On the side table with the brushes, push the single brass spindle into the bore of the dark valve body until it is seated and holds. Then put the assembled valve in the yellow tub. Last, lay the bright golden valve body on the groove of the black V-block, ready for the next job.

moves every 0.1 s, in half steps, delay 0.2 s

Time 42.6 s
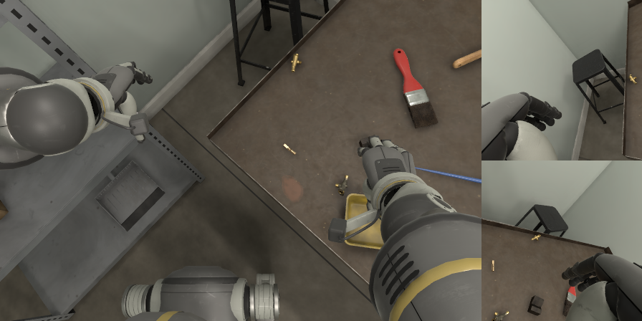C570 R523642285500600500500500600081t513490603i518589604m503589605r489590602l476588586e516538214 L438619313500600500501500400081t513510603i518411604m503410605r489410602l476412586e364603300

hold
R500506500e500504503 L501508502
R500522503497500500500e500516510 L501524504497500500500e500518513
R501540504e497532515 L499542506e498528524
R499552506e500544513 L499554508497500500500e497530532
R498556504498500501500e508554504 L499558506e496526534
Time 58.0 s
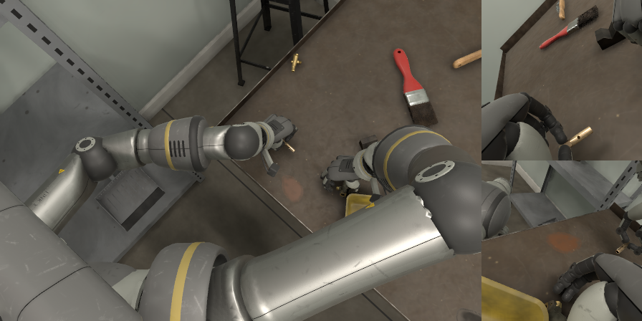C570 R520716299507597477408515535035t512515605i520562605m505563605r492533556l483533550e536602267 L488712329500600500429500429000t515469590i517455591m505462554r492465548l482466544e392664309

Rt500504500i500495500m500496501
Rt500505500i500493500m500496501
Ri500493499m500495500
Rt500499500i500494500m500501500
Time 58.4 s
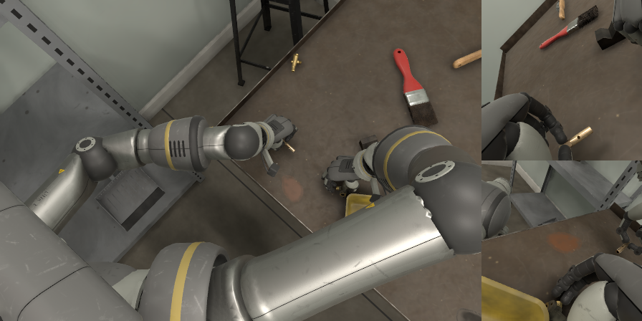C570 R520716299507597477408515535025t512521605i520559606m505559605r492533556l483533550e536602267 L488712329500600500429500429000t515469590i517455591m505462554r492465548l482466544e392664309

Ri500494500m500501500
Rt500500499i500495500
R502502499i500494499
Ri500494500
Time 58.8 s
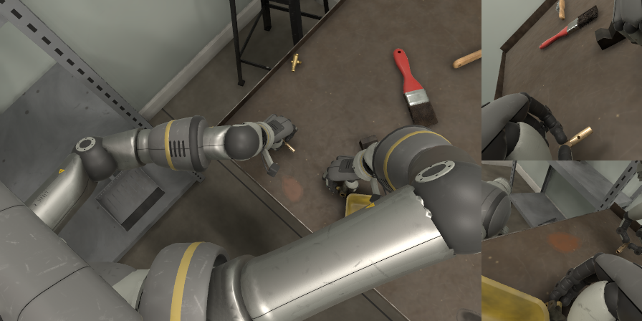C570 R520716299507597477408515535020t512521605i520550606m505557605r492533556l483533550e536602267 L488712329500600500429500429000t515469591i517455591m505462554r492465548l482466544e392664309

Rt500505499i500498499m500499500
Rt501509498i499498498m500497499r500501498l500500499
Rt501516496i498495497m500493498r500500497l500500498
R500500500t503523492i497490495m500489496
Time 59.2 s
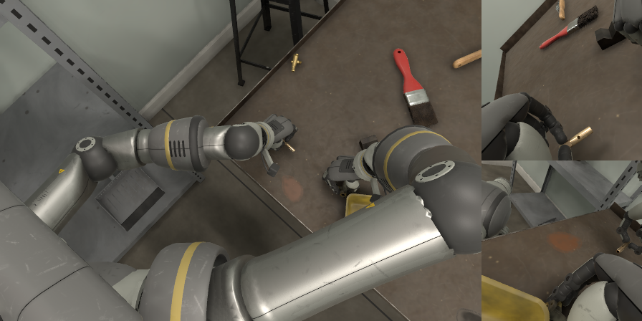C570 R520716299507597477408515535017t512521604i520544606m505557605r492533556l483533550e536602267 L488712329500600500429500429000t515469591i517455591m505462554r492465548l482466544e392664309

R500496500t502517495i498492496m500492497r500500498l500500498
R500494503t502515495i498491496r500500498l500500498
R498488504t503514496r500500498
R498484504m499492497r500500498l501500498
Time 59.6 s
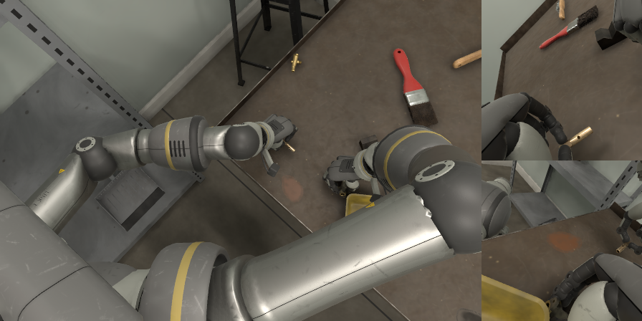C570 R520716299507597477408515535012t511526603i519545605m505556605r492533553l482533548e536602267 L488712329500600500429500429000t515469590i517455591m505462554r492465548l482466544e392664309

R499482506r500500498
R498482507
R496482505t504516495i498490496m500491496r500501498l500500498
R496482505i498488495m500494498
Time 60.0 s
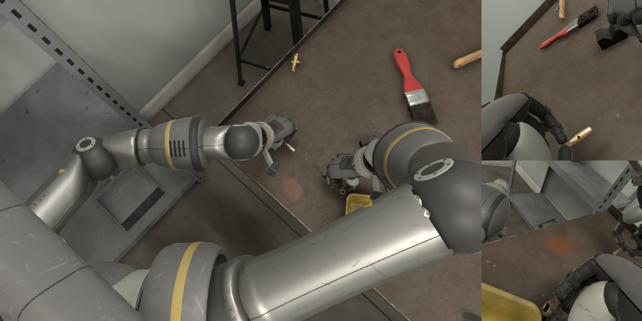C570 R520713300507597477408515535012t511525604i519545605m505556605r492533550l483533545e535600267 L488711329500600500429500429000t515469591i517455591m505462554r492465548l482466544e392664309

R499480506
R499480506
R499480506t505516495m500497499r499501499l500501500
R498482504
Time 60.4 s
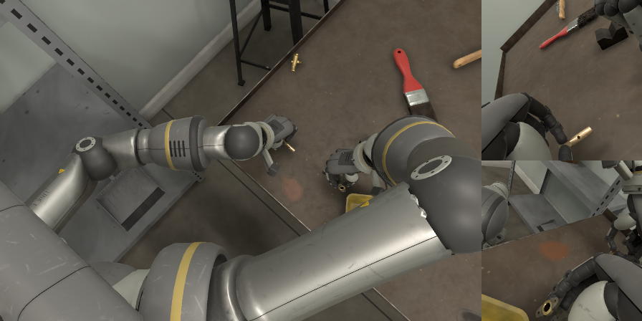C570 R519709301507597477408515535008t511527603i522545605m504550603r492534548l483533544e534596267 L488712329500600500429500429000t515469591i517455591m505462554r492465548l482466544e392664309

R498486504
hold
Ri494488495r500501499l500501499
hold
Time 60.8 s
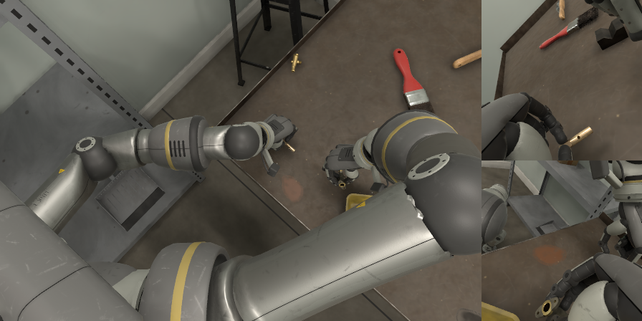C570 R519705302507597476408515535008t511527604i523545605m505551603r491535548l482534544e533593267 L488712329500600500429500429000t515469590i517455591m505462554r492465548l482466544e392664309

hold
Ri498488495 Lt501492496i500506497m500500501
Lt502488493i501510494
Rt504514495i497485493 Lt502487492i502511493m500500499r500500499l500499500
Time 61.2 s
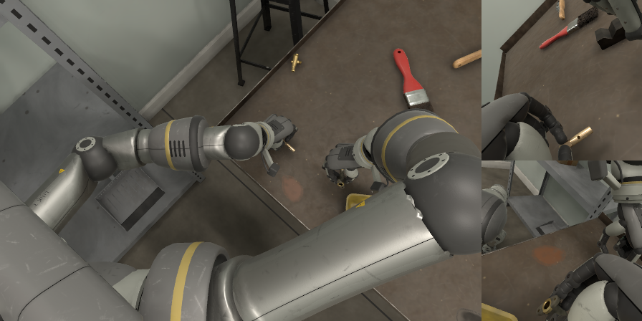C570 R519705302507597476408515535009t512528604i519547606m503552604r492536547l482535543e533593267 L488712329500600500429500429000t515469591i517455591m505462554r492465548l482466544e392664309

Ri496484493
Ri497487495 Lr500499499l500499499
hold
hold
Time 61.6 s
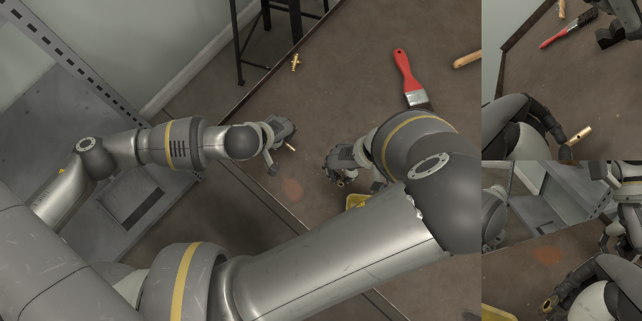C570 R519705302507597476408515535009t513528604i519547606m503551604r492536547l482535543e533593267 L488712329500600500429500429000t515469590i516455591m505462553r492465548l482465544e392664309

R497498502t503514495i497483492 L497494500
R495496506 L494486499
R492492509i498487495 L492480499
R492490509 L489478499
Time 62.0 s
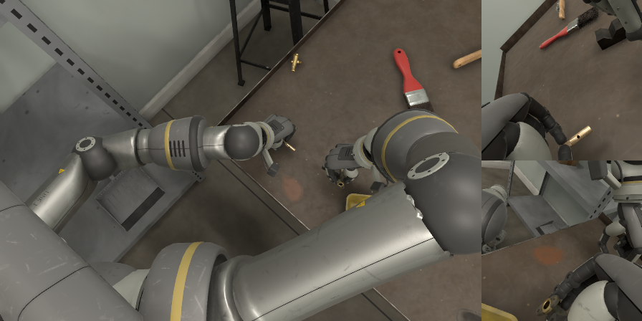C570 R519705302507597476408515535009t513528604i519547606m503551604r492536547l482535543e533593267 L488711329500600500429500429000t515469590i516455591m505462553r492464547l481465543e391664309

R489488511t502513496m503496499 L488474497
R487488513i497483493 L488474497497498500500
R485488514 L488478497493492500500
R484490515t502513496i498486495 L489482499486484501500
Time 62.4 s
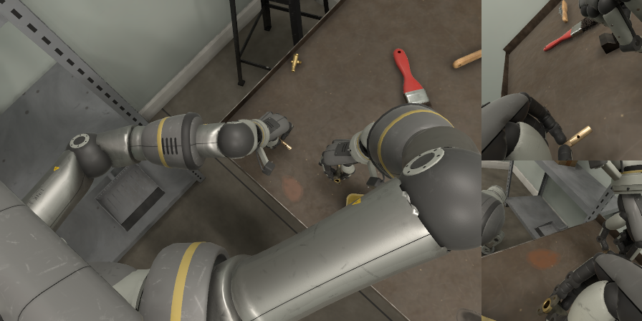C570 R517703305507597476408515535009t512528603i520548606m504552604r492536547l482535543e531592268 L485706329500600500429500429000t515469590i516455591m505462553r492464547l481465543e389662311

R484490515502506503500 L487488500481480502500e500494503
R484492515506512508500 L487492500481478502500e499484506
R484494515507514512500 L487494500481476502500e499478508
R484496515506514511500 L489494499478476501500
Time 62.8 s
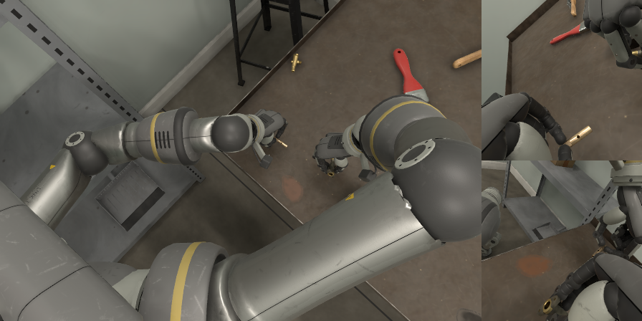C570 R513700308506597477408514537009t511528604i519547606m503552605r492536547l482535543e530591269 L483702328500600491437493423000t515469590i516455591m505462553r492464547l481465543e388661312

R484500515507514510500 L487498500478478501500e498484507
R483500513507514510500 L487496500478478501500e497476510
R484500512506514511500 L487494500480476503500
R483500513506514511500 L488496497480478503500e496486505
